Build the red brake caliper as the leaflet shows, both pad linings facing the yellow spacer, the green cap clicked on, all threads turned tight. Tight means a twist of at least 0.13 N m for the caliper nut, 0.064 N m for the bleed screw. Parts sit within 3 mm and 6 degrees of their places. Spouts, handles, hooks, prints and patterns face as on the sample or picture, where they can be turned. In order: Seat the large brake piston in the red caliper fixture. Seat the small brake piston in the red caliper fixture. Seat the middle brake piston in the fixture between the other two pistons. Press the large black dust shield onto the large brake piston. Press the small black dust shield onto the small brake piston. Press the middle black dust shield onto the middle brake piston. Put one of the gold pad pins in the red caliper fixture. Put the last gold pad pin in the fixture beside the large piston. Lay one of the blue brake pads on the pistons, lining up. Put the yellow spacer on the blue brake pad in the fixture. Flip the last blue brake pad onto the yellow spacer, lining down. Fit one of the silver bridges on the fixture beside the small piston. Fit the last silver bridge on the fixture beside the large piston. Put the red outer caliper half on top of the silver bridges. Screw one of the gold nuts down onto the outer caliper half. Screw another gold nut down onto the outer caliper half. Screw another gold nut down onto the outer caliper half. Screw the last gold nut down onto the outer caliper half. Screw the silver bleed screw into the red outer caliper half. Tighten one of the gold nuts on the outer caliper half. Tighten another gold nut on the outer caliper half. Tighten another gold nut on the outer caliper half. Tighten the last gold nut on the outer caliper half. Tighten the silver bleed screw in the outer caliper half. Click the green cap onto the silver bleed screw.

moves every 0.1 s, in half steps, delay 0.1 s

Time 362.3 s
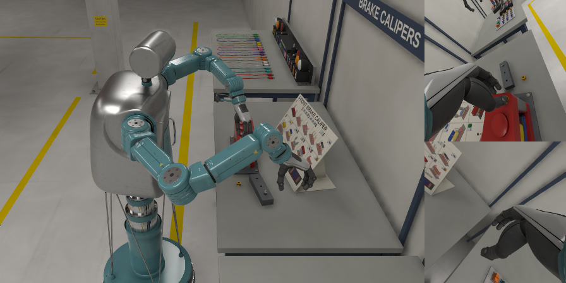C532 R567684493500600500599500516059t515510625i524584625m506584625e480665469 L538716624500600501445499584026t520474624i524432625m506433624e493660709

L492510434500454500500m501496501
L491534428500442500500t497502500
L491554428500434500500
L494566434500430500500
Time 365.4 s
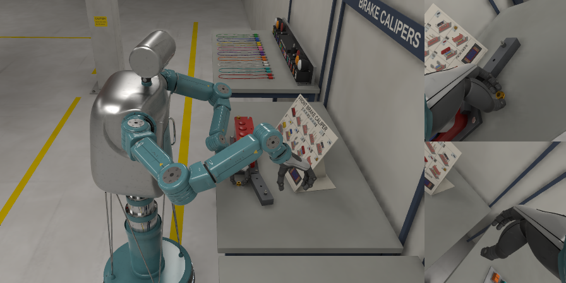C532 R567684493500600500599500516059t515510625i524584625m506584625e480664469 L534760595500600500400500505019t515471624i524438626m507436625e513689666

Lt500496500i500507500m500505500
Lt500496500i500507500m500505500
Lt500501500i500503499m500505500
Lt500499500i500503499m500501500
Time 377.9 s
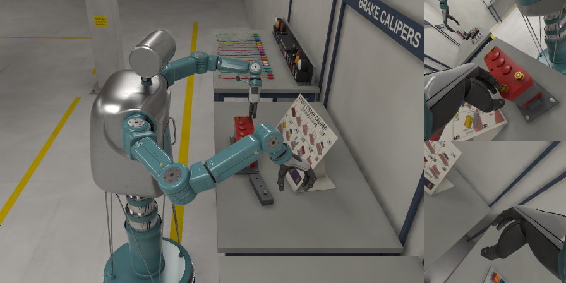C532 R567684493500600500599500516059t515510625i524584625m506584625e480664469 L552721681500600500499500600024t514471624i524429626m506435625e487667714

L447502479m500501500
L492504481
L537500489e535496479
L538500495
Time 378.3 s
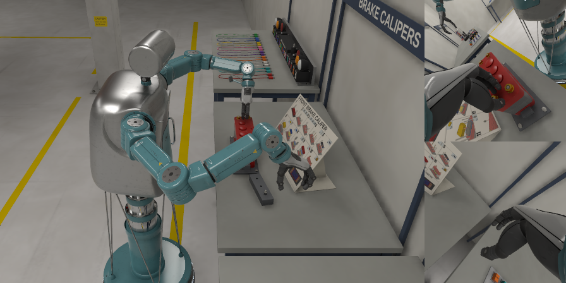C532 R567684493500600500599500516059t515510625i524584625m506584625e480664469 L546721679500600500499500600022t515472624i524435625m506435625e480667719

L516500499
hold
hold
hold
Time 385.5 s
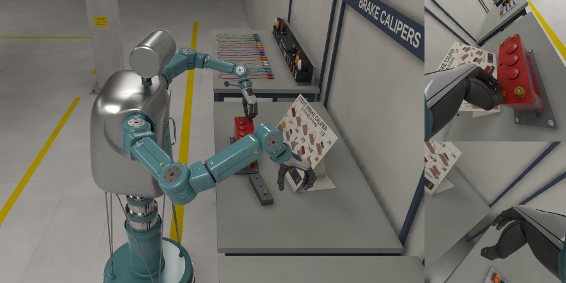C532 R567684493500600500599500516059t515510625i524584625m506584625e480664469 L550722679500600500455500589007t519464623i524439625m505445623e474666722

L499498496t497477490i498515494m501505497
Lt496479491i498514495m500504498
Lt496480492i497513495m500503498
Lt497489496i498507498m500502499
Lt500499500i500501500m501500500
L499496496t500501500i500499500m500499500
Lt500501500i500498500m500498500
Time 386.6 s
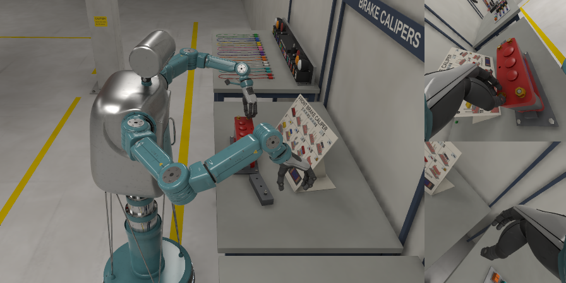C532 R567684493500600500599500516059t515510625i524584625m506584625e480664469 L550719678500600500456500590014t519468623i525437625m505441623e475665721

L542478431500490500500t497506501m501493502e552484472
L551490415500484500500m500496501e558488465
L551498405500478500500e560492460
L546500400500474500500e557486457
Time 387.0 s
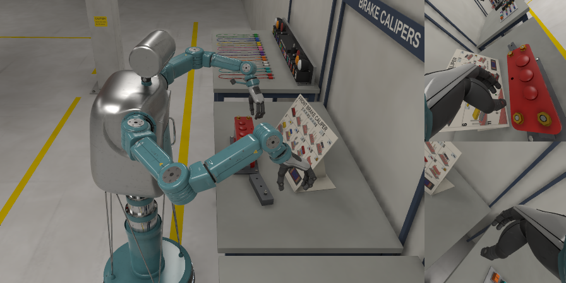C532 R567684493500600500599500516059t515510625i524584625m506584625e480664469 L559715663500600500449500586027t516474624i524432625m506433625e487662714

L539500395500474500500t499500500
L531502392500474498500
L520510392500474498500
L510516392498474498500
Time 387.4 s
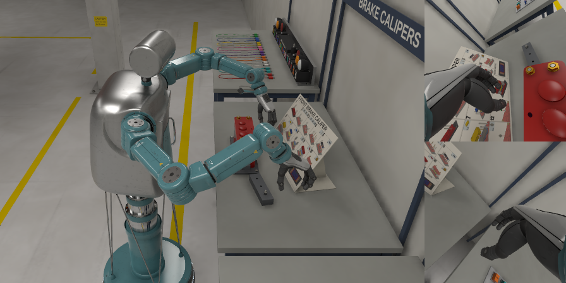C532 R567684493500600500599500516059t515510625i524584625m506584625e480664469 L567715641500600501433499575027t515475624i524432625m506432625e499659704

L500520392498472500500m501499500e547486438
L492524392500472500500e546486432
L488526392500472500500e545496426
L488528392498472498500e542504421
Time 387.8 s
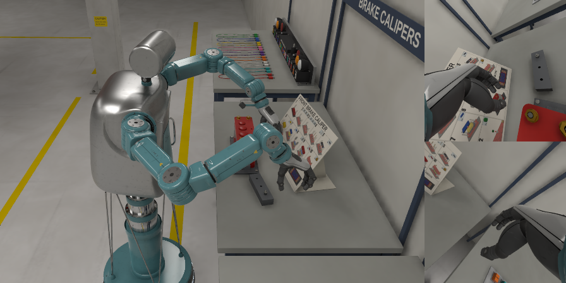C532 R567684493500600500599500516059t515510625i524584625m506584625e480665469 L567720618500600501420499561028t515475624i524432625m507432625e508658689

L486530395498474498500
L486528393500474500500
L486528393500472500500
L488530392500472500500e522520392
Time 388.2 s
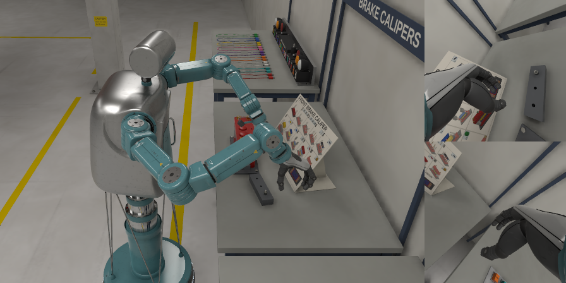C532 R567684493500600500599500516059t515510625i524584625m506584625e480664469 L564725599500600500412500547028t515475624i524432625m507431625e514660675

L489532396498478500500e514522392
L488534405500484498500e506526399
L490536423500490498500e499530419
L492538449e496528446
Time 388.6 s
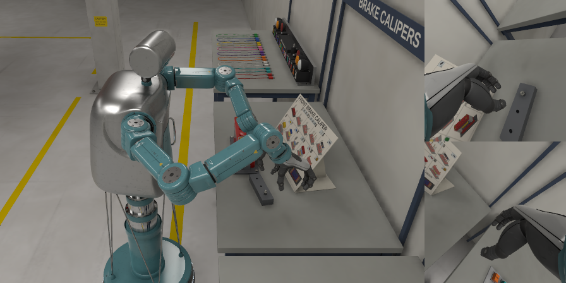C532 R567684493500600500599500516059t515510625i524584625m506584625e480664469 L561733575500600500405500531028t515475624i524432625m507431625e518666649

L497532474
L499518492
hold
hold
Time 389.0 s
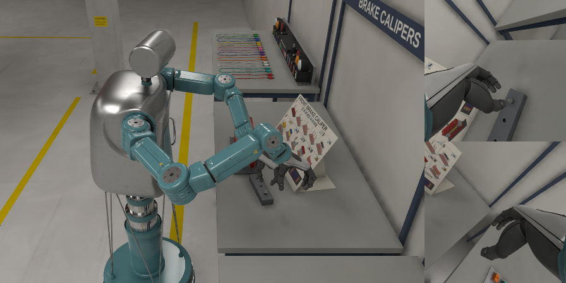C532 R567684493500600500599500516059t515510625i524584625m506584625e480664469 L561738570500600500404500530028t515475624i524432625m507431625e517669645

L500518502500498500500
L500538502
L500548500
L500548500
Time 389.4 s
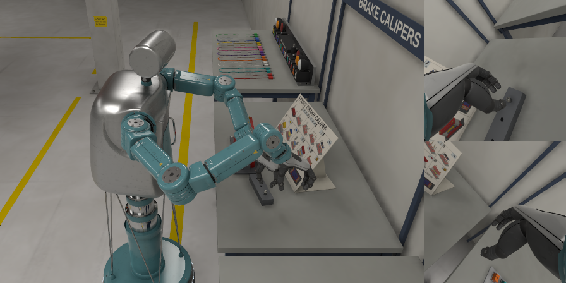C532 R567684493500600500599500516059t515510625i524584625m506584625e480664469 L561743570500600500404500529028t515475624i524432625m507431625e517673644

L500544500500498500500
L500538500e493538497
L500522500
L500508502
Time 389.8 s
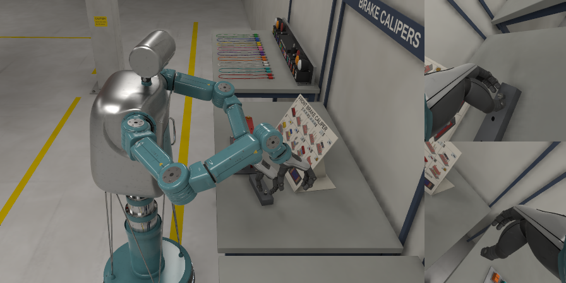C532 R567684493500600500599500516059t515510625i524584625m506584625e480664469 L561751570500600500404500528028t515475624i524432625m507431625e516679643

hold
hold
hold
L500502500t500495500i500504500m500504500
hold
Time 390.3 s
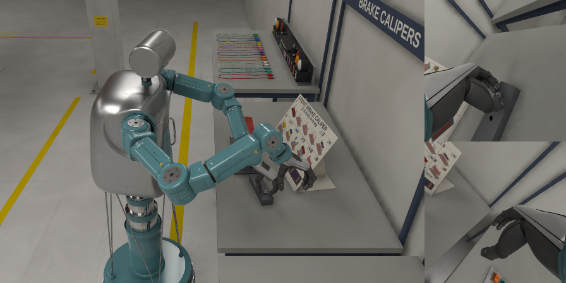C532 R567684493500600500599500516059t515510625i524584625m506584625e480664469 L561752570500600500404500528027t515474624i524433625m507432625e515680643

Lt500495500i500504500m500504500
Lt500496500i500505500m500504500
Lt500496500m500504500
Lt500496500i500505500m500504500
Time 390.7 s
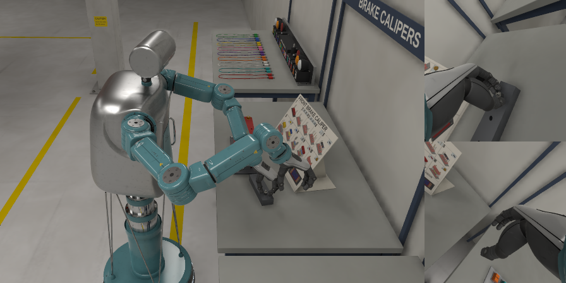C532 R567684493500600500599500516059t515510625i524584625m506584625e480664469 L561752570500600500404500528015t515468624i524439625m507437625e515680643

Lt500496500i500505500m500504500
Lt500496500i500505500m500504500
Lt500499500i500501500m500504500
Lt500501500m500504501
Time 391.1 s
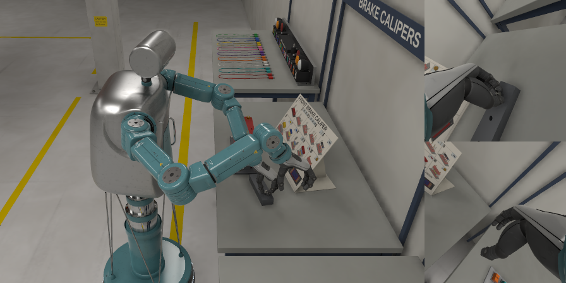C532 R567684493500600500599500516059t515510625i524584625m506584625e480664469 L561752570500600500404500528008t515466625i524442626m507442625e515680643

Lm500505500
Lt500497500i499502500m499500500
Lt501492498i499504499m499500499
L500494500
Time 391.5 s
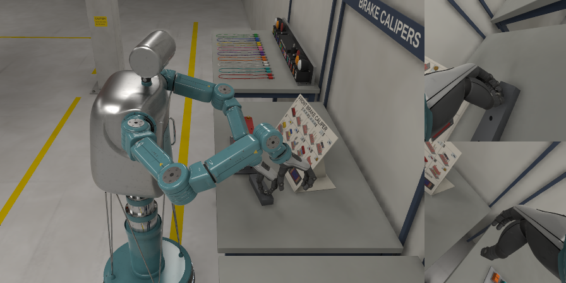C532 R567684493500600500599500516059t515510625i524584625m506584625e480664469 L561752570500600500404500528008t515466625i524442626m506444625e515680643

L500482500m500501499
L500472502t501494498i499505498m500502499
L501468506t501493498m500503499
L504464520
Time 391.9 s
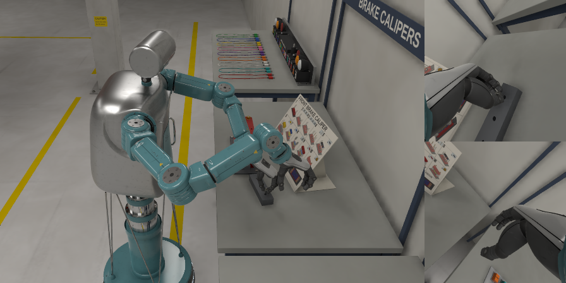C532 R567684493500600500599500516059t515510625i524584625m506584625e480664469 L561748570500600500404500528006t515464624i524442626m506444625e516678644

L507456539
L511448561
L514444577t501492498e503458579
L516442586i499506498e497454584
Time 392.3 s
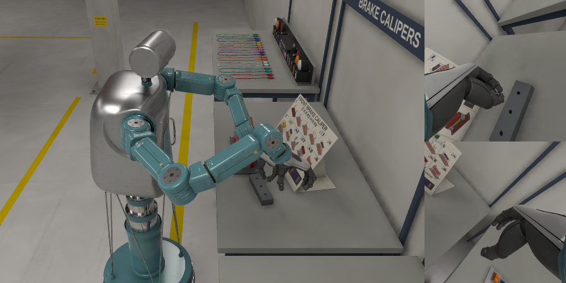C532 R567684493500600500599500516059t515510625i524584625m506584625e480664469 L563737582500600500404500528006t515464624i524442626m506445625e517671657

L517440588500502500500t501491497m500503498e492456585
L517442588t501490497i499507498e487462582
L517442588e481464581
L517442588e477464573
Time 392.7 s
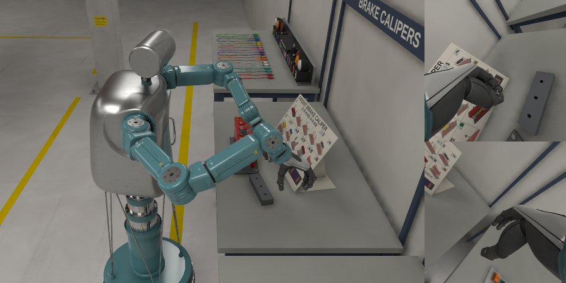C532 R567684493500600500599500516059t515510625i524584625m506584625e480664469 L566725601501600500404501529005t515463624i524443626m506445624e515662675

L515442589
L509446592
L504454595
L494464599500502502500
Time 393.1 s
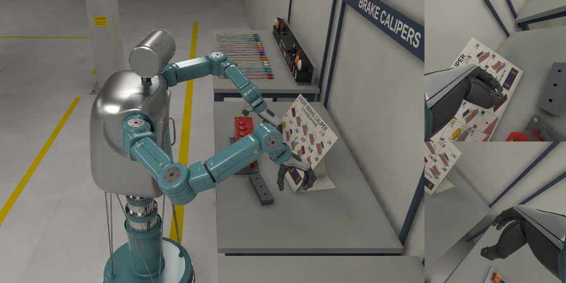C532 R567684493500600500599500516059t515510625i524584625m506584625e480664469 L568714617500600500404501529004t515463624i525443626m506444624e510658686

L480480599e447490577
L463492596e437492579
L450498593
L445502586
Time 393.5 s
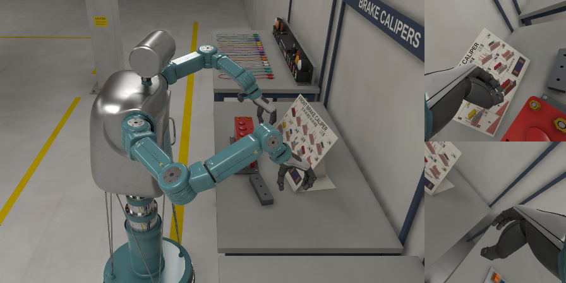C532 R567684493500600500599500516059t515510625i524584625m506584625e480664469 L561711640500600500405500530004t515463624i525443626m506444624e495656707

L445508575
L454516558
L472526534
L486526515
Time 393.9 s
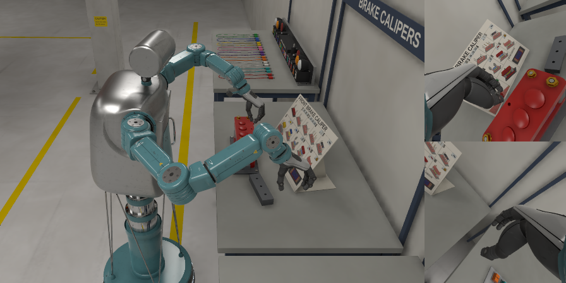C532 R567684493500600500599500516059t515510625i524584625m506584625e480664469 L552714653500600500405500530004t515463624i525443626m506444624e483659717

L497516505
hold
hold
hold
L500510500494500503500
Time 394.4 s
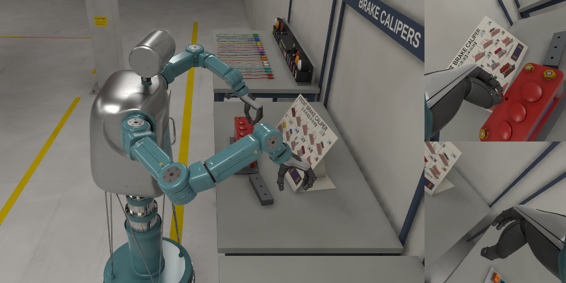C532 R567684493500600500599500516059t515510625i524584625m506584625e480664469 L551716653499600500405500530004t515463624i525443626m506444624e482660717

L498520502491500506500
L499520504493500505500
L498514502
L498508502
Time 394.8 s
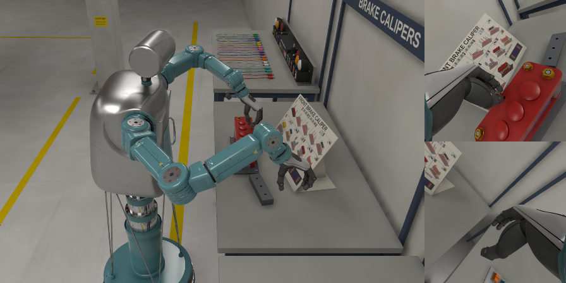C532 R567684493500600500599500516059t515510625i524584625m506584625e480664469 L551719654497600496405498530004t515463624i525443626m506444624e482661718

L500504502
hold
L504500497t502491497i498507497m500502499
L501500496
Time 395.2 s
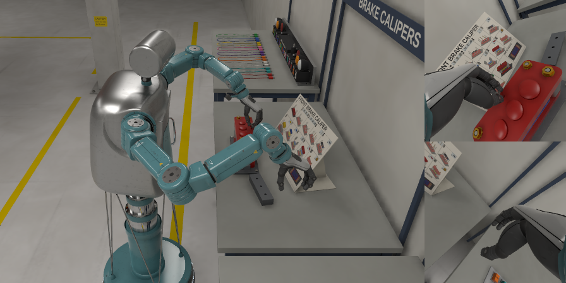C532 R567684493500600500599500516059t515510625i524584625m506584625e480664469 L551720654496600495405498530004t515463624i525443626m506444624e482662718

L499500496
L496500499
hold
L496502503
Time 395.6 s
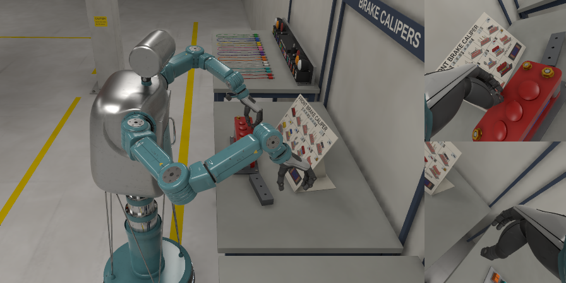C532 R567684493500600500599500516059t515510625i524584625m506584625e480664469 L551720653496600495405498530004t515463624i524443625m506444624e482662718

L499502504
L501502504
L502502502
L502504500
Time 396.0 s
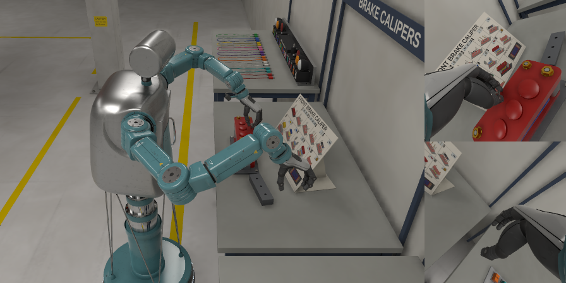C532 R567684493500600500599500516059t515510625i524584625m506584625e480664469 L551720654496600495405498530004t515463624i524443625m506444624e481662718

L502506498
L500508498
L500508498
L500506500
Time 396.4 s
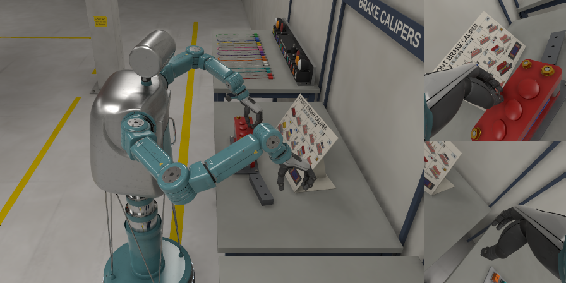C532 R567684493500600500599500516059t515510625i524584625m506584625e480664469 L551722654496600496405498530004t515463624i524443625m506444624e482662718

hold
hold
L500504500500530502500
L500504500500560502500
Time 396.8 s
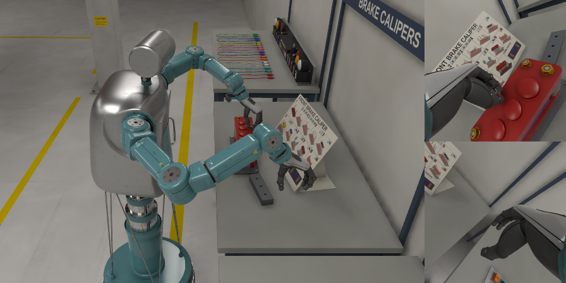C532 R567684493500600500599500516059t515510625i524584625m506584625e480664469 L551722654496600496407498537004t515463624i524443625m506444624e482662718

L500502500498574500500
L502502500498578500500
L502502500500586500500
L502502500500594500500
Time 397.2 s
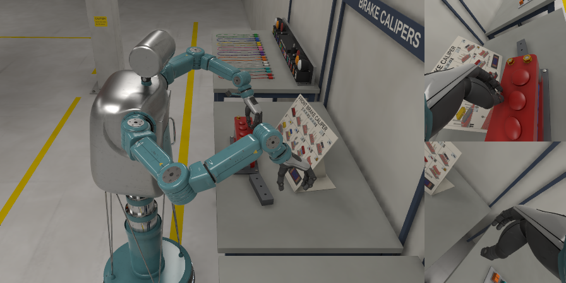C532 R567684493500600500599500516059t515510625i524584625m506584625e480664469 L551722654494600499441498581004t516463624i524443625m506444624e484664716

L502502500500594500500
L502502500500586500500
L502502500500562500500
L500502500500530500500
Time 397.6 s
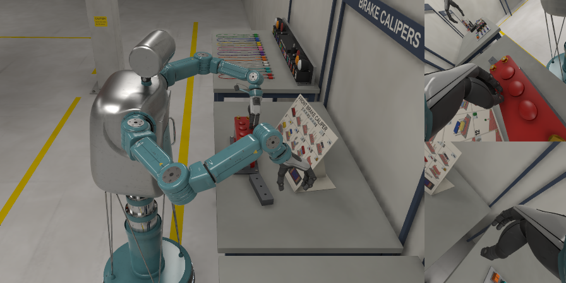C532 R567684493500600500599500516059t515510625i524584625m506584625e480664469 L552722654494600502495498600004t516463624i524443625m506445624e494667709

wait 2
Lt500493498i498505498m500501500
Lt500498499i499502499
Lt500501500i500499500m500499500
Lt500501500m500498500
Lt500502500i500498500m500497500
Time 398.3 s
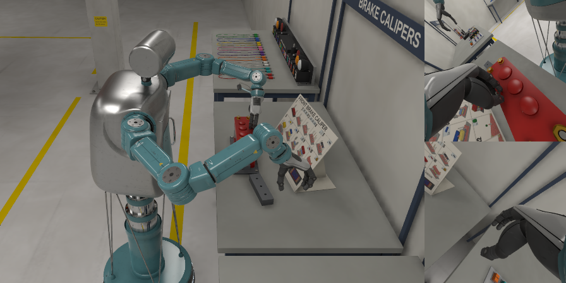C532 R567684493500600500599500516059t515510625i524584625m506584625e480664469 L551722654494600502499498600008t516465624i524441625m506443624e494668708

Lt500502500i500498500m500497500
Lt500503500i500497500m500496500
Li500497500m500496500
hold
Lt500501500i500499500
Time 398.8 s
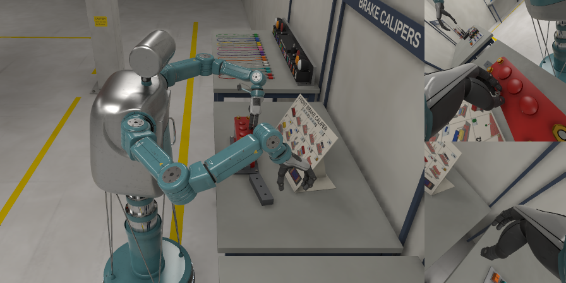C532 R567684493500600500599500516059t515510625i524584625m506584625e480664469 L551722654494600502499498600015t516468624i524438625m506439624e494668708

L498498500m500499501
L477498498497500494500t499501500
L460496495496500489500
L481496483496500491500
L517496472t500501500
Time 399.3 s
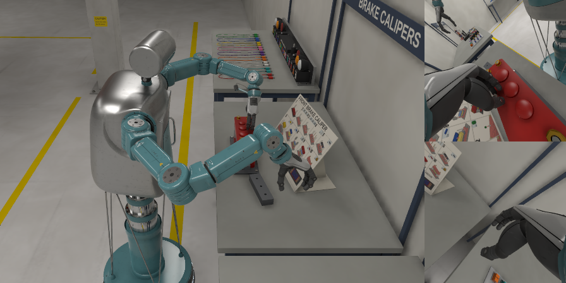C532 R567684493500600500599500516059t515510625i524584625m506584625e480664469 L547722653498600501499499600016t515468624i524438625m506438625e490668712

L550500483
L558502503m500499500
L546502526t492497499
L516502534t491494499
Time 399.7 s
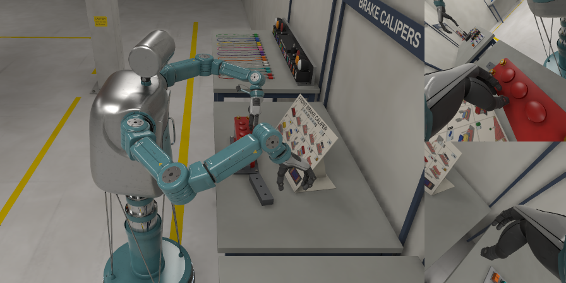C532 R567684493500600500599500516059t515510625i524584625m506584625e480664469 L555721652500600500499500600020t518472625i524438625m506437625e496669706

L476500533t498498500e473492528
L449498520
L442502497
L455500478i499506499
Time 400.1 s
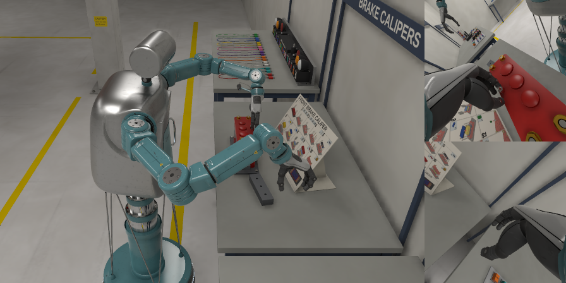C532 R567684493500600500599500516059t515510625i524584625m506584625e480665469 L551721656501600500499500600020t514469624i525434626m506434626e490668712

L485502466m501505499
L522500465
L550502483m500501500
L558502503
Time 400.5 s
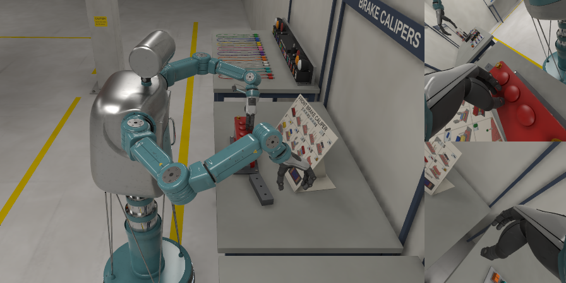C532 R567684493500600500599500516059t515510625i524584625m506584625e480664469 L549721651500600500499500600017t516469625i524438625m506437625e491668711

L545502524t492497499i500499500
L516500534t493494498
L476498533t499498499e474492525
L447500522t501500500e458490538
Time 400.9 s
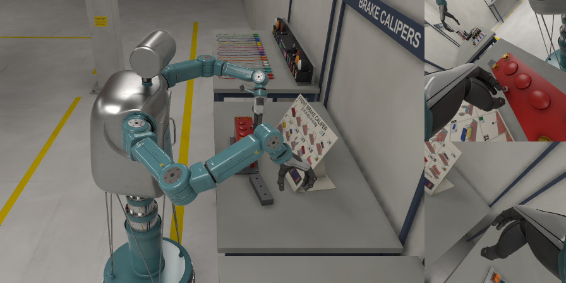C532 R567684493500600500599500516059t515510625i524584625m506584625e480664469 L556722655500600500499500600016t514469624i524437625m506438625e494668709

L442502497
L455502478i500507499
L484502466
L522500465i500501500
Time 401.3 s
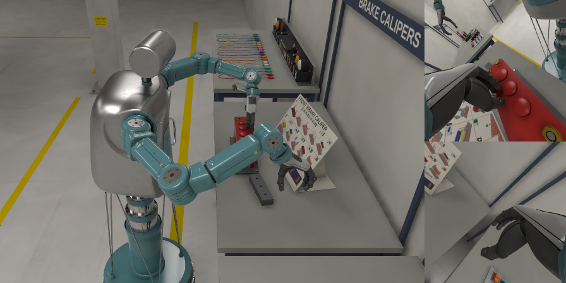C532 R567684493500600500599500516059t515510625i524584625m506584625e480664469 L546722653500600500499500600017t515469624i524437626m506436625e489668712

L549500481
L558502503
L545502524t492496499
L516502534t492494499
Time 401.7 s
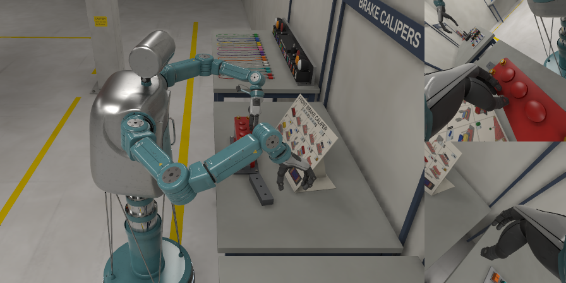C532 R567684493500600500599500516059t515510625i524584625m506584625e480664469 L555722652500600500499500600020t518472625i524438626m506437625e496669706

L476498533t498498500
L447498522e458490538
L440502497t501500500
L455502478i499507498
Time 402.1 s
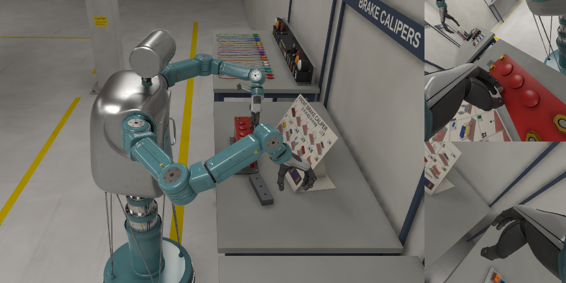C532 R567684493500600500599500516059t515510625i524584625m506584625e480664469 L551721656501600500499500600020t514469624i524433626m506435626e490668712

L485504466
L522500465i500501500
L550500483i500499500
L558500503
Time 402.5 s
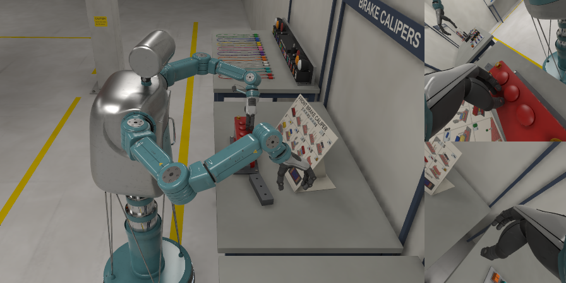C532 R567684493500600500599500516059t515510625i524584625m506584625e480664469 L550722650499600500499500600018t519471625i524438625m506437625e493668709

L545500524
L514502534t494495499
L476500533t499499500
L449500520e458490538
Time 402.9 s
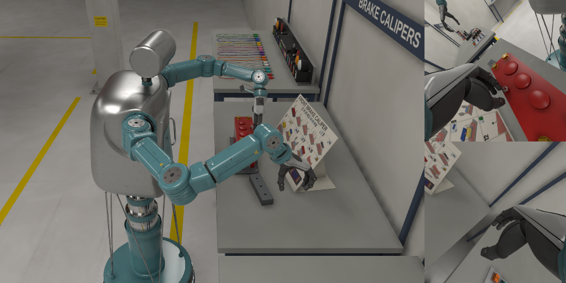C532 R567684493500600500599500516059t515510625i524584625m506584625e480664469 L556722655500600500499500600017t514469624i523437625m506437625e494669709

L442502495t501500500
L456500480i500507499
L491502483m501504499
L531500492i500501500
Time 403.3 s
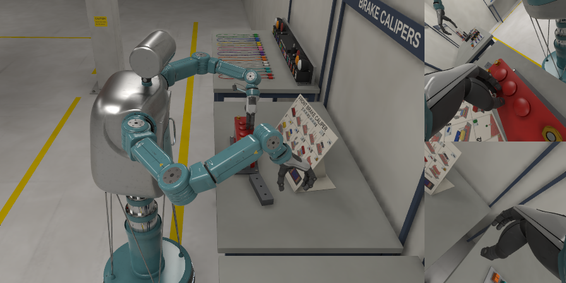C532 R567684493500600500599500516059t515510625i524584625m506584625e480665469 L547722654500600500499500600017t515469624i524437625m506436625e489668713

L534500498
hold
hold
hold
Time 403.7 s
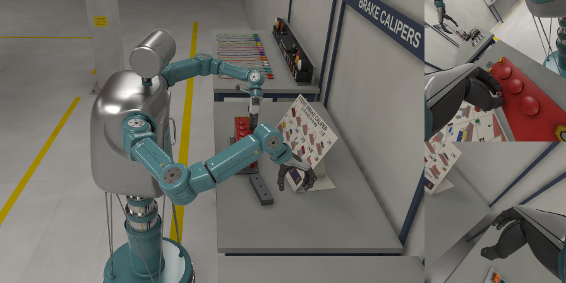C532 R567684493500600500599500516059t515510625i524584625m506584625e480665469 L552722653500600500499500600016t515469624i524438625m507437625e492668710

hold
L477502498
L458502496
L479502484
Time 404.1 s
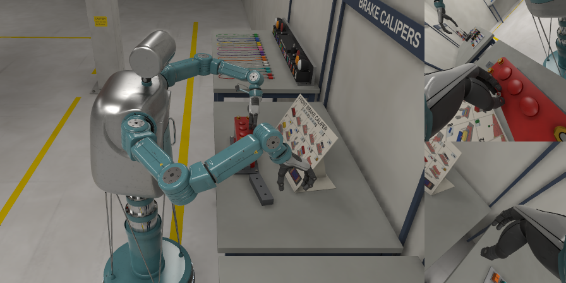C532 R567684493500600500599500516059t515510625i524584625m506584625e480665469 L549722653500600500499500600016t515469624i524438625m507437625e489668712

L518500474
L548500483
L555500502
L547500522t492498499e521496480
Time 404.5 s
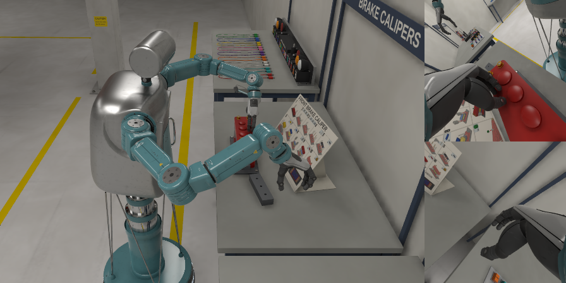C532 R567684493500600500599500516059t515510625i524584625m506584625e480665469 L551722650499600500499500600019t525472625i524438625m507437625e495669708

L528502531t490495499
L486502533t496497499
L454498525t500499500
L444498504
